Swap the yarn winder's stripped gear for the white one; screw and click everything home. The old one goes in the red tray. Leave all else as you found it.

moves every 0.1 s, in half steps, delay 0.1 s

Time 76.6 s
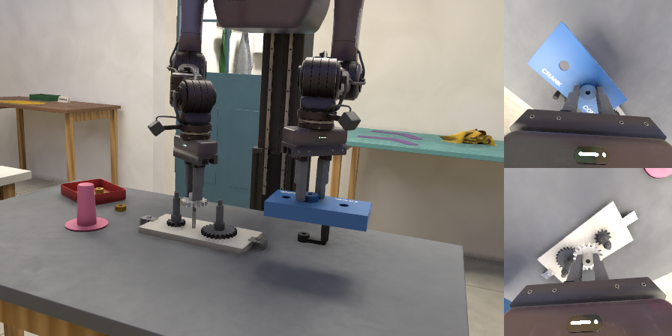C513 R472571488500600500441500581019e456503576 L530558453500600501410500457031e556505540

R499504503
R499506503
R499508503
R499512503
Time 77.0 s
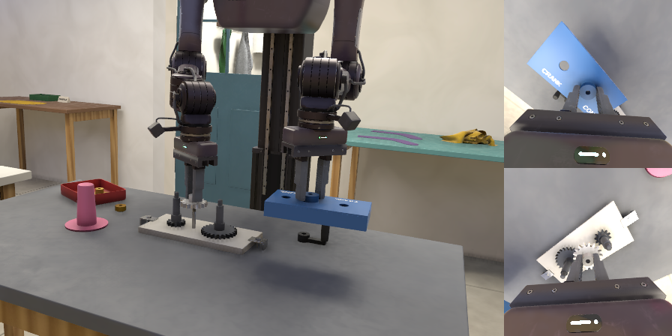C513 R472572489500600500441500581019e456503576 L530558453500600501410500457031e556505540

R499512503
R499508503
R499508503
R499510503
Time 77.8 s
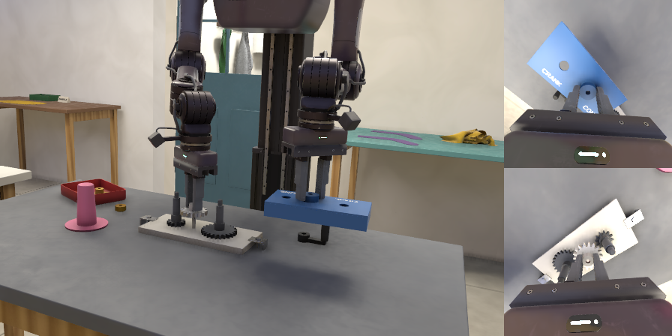C513 R472577489500600500441500581019e455503575 L530558453500600501410500457031e556505540

R499508503
R499508503
R499510503
R499510503
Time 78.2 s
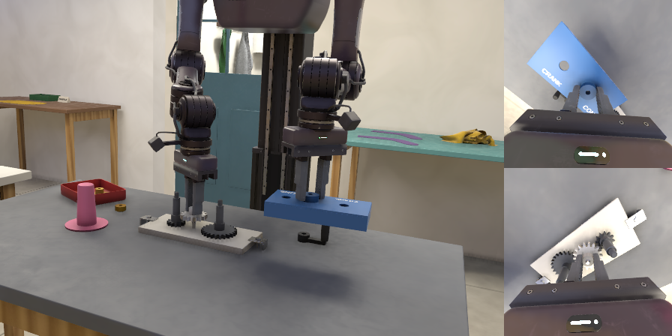C513 R472580489500600500441500581019e455503575 L530558453500600501410500457031e556505540

R499508503
R499508503
R499510503
R499510503
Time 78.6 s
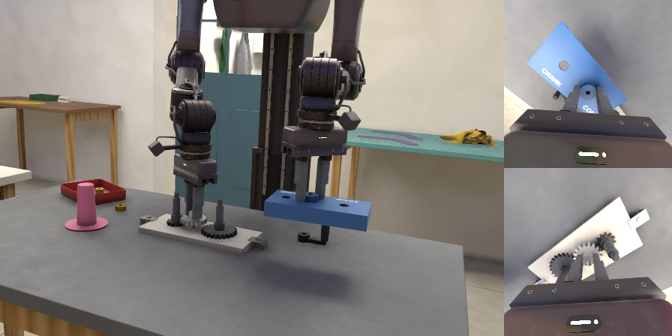C513 R472582489500600500441500581019e455503574 L530558453500600501410500457031e556505540

R499508503
R499508503
R499508503
R499506503
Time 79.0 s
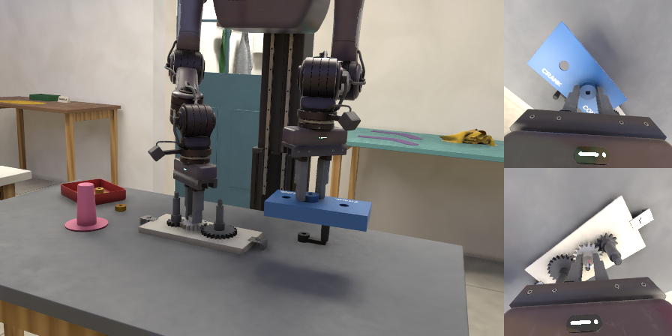C513 R472584489500600500441500581019e455503573 L530558453500600501410500457031e556505540

hold
hold
R499500503499502498517
hold
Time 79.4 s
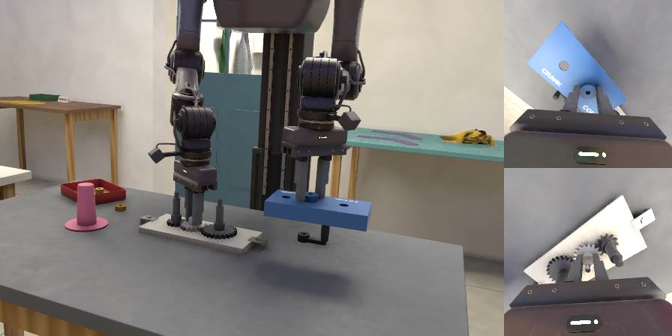C513 R472585489500600500441500581019e455502573 L530558453500600501410500457031e556505540

R499502503500500500500
hold
hold
hold
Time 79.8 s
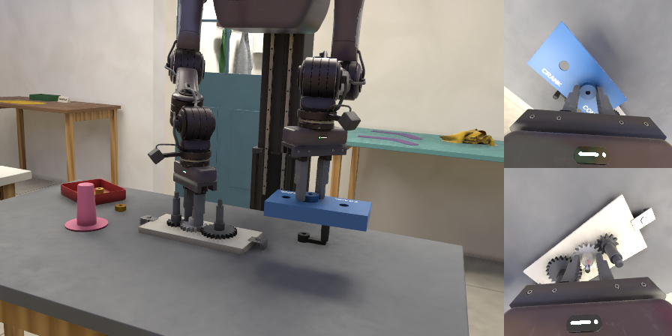C513 R472586489500600501441499581036e455502573 L530559453500600501410500457031e556505540

R499486503
R499470504
R499452504 L491496510
R499432503 L476494517
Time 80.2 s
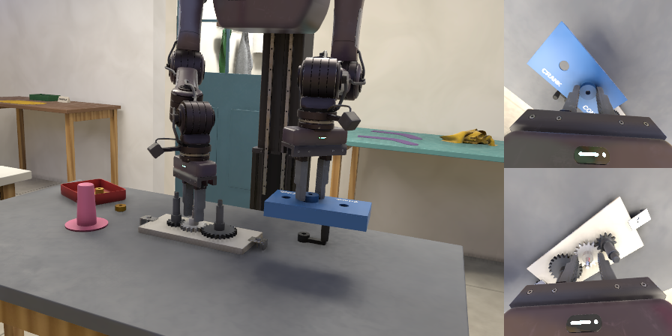C513 R472581489500600500441500581036e455503574 L530558454500600501410500457031e556505540

R492424507500504500500 L457492528497502499500
R479426518500506500500 L436490542499504498500
R458442532500508500500 L423488551500504500500
R436468546500510500500 L417486553
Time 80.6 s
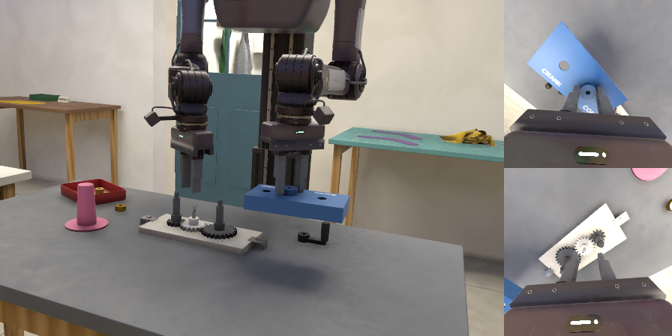C513 R467564492500600500445500583036e457505582 L516557462500600500409500459031e558505542

R421492558500508500500 L416488555500502500500
R417510559500508500500 L416490555500504500500
R419524559500510500500 L415492554501504502500
R421532558500510500500 L415492554501504502500
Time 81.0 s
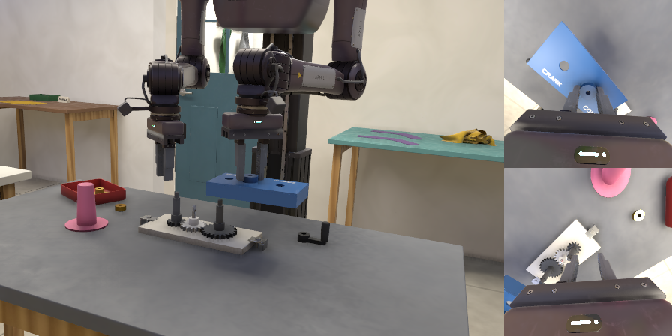C513 R451565503501600500450501587036e457505591 L499555472500600500408500461031e558505541

R422536555501508502500 L415494554
R424540555501508502500e487498524 L417500553500502500500
R426542554500508500500 L422504549500504500500
R429542551500508500500 L434510542
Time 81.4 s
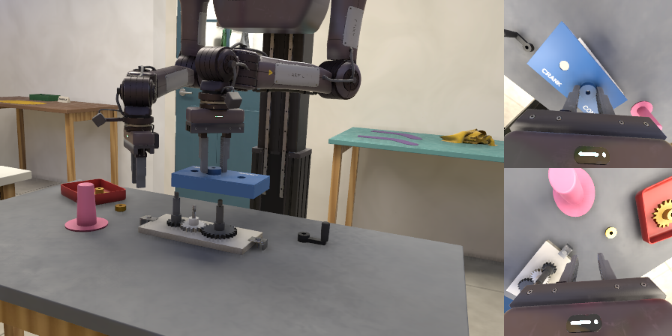C513 R433573515500600500456500590036e456505600 L480555484500600500407500463031e553505538

R443536544500510500500 L456520531501502502500
R462526530500510500500 L478532516501502502500
R479514518501506502500 L496536506
L503534501
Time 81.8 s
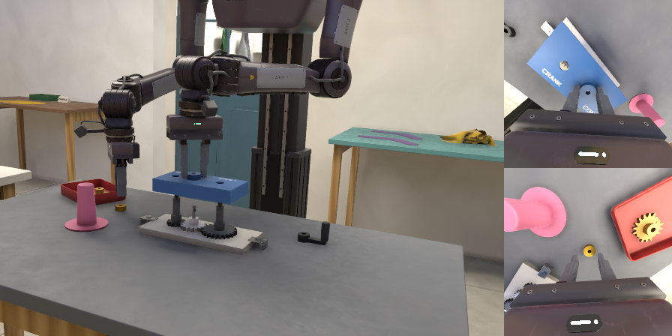C513 R422581523501600500462501593036e454505603 L471561489500600500406500465031e548505537

R501500502 L504528501
L503522501
L503512501
L503504501
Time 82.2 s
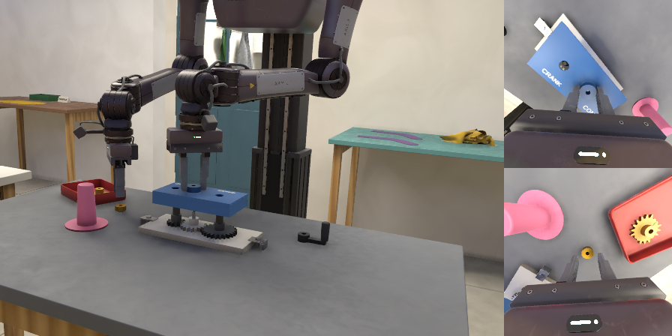C513 R421581523500600500462500593036e454505604 L472567489500600500406500465031e546505539

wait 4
L503498501
R504498499 L504498501
hold
R504498501
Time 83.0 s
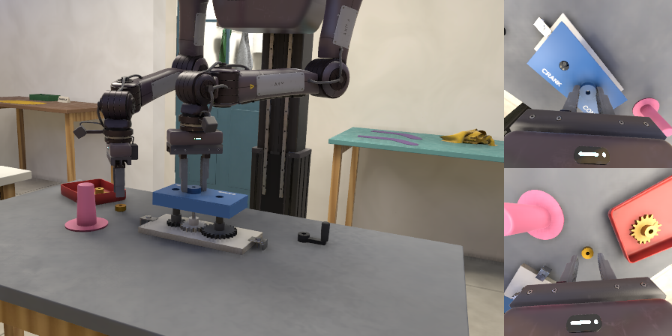C513 R421581523500600500462500593036e454505603 L472567489500600500406500465031e547505539

hold
hold
R501500502500500500506
R501502502 L504500499500502500500
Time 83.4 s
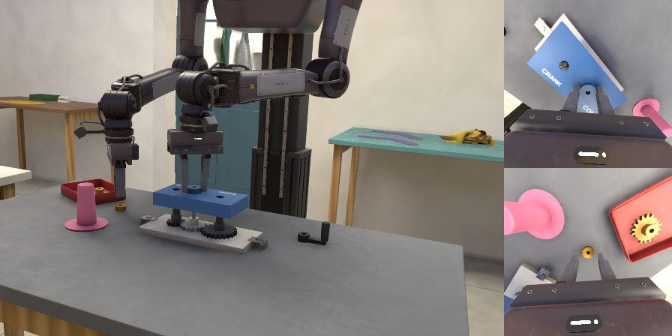C513 R422581523500600500462500593036e454505604 L472567489500600500406500465031e547505539

R503504501
R503506501 L504502499
R503506501 L503506501
R502506499 L503508501
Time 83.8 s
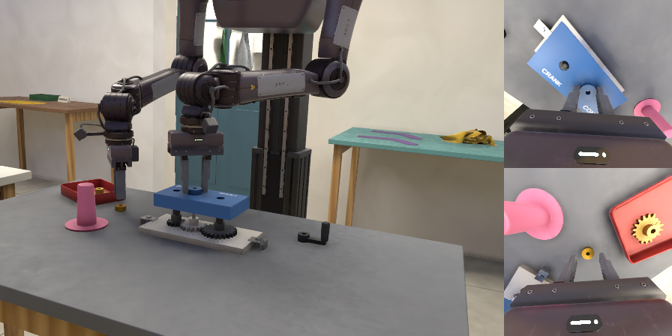C513 R422582523500600500462500593042e453505603 L472568488500600500406500465031e546505539

R502506499 L503510501
R503506501 L503510501
R503506503 L503508501
R503506501 L503508501
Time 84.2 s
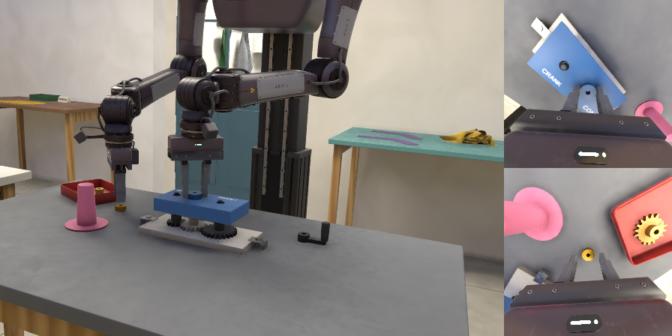C513 R422584523500600500462500593042e452505603 L472570488500600500406500465031e546504539

R503506501 L503510501
R503504501 L503510501
R501506502 L503508501
R501506502 L502508499
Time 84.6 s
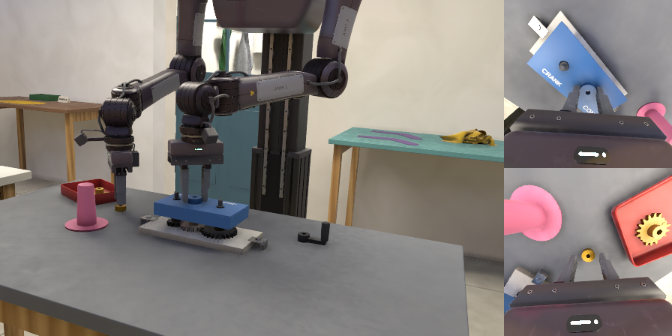C513 R422586523500600500462500593042e452505603 L472573488500600500406500465031e546504539

R503506501 L503510501
R503506501 L503510501
R503506501 L501510502
R503504501 L501508502
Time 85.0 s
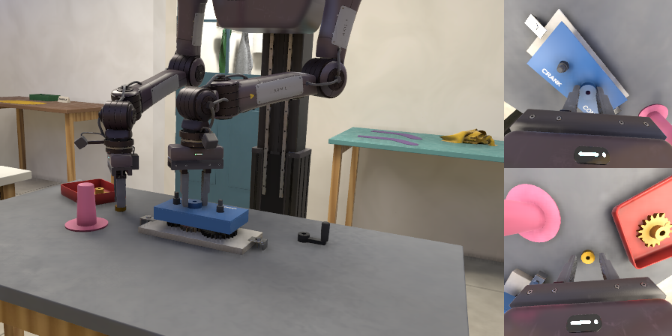C513 R422587523500600500462500593042e451505603 L472575488500600500406500465031e545504540

R502506499 L503508501
R502506499 L503510501
R503506501 L503510501
R503504501 L502508499
